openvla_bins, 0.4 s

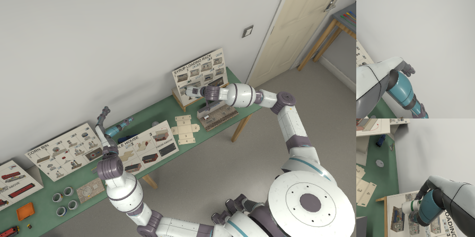R 105 -176 1473, 9 -9 99, -97 -23 7, 18, tips 21 31 153, 23 84 154, 9 56 79. L -279 -16 982, 45 -77 46, 88 31 -35, 119, tips 21 14 152, 30 -130 154, 6 -130 154. Base. Camera 2392, -4 -43 -90

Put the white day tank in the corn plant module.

203 127 129 128 126 123 7 128 128 128 128 128 128 128 128 128 128 128 128 128 128 128 255 128 128 128 128 128 128 128 128 128 128 128 128
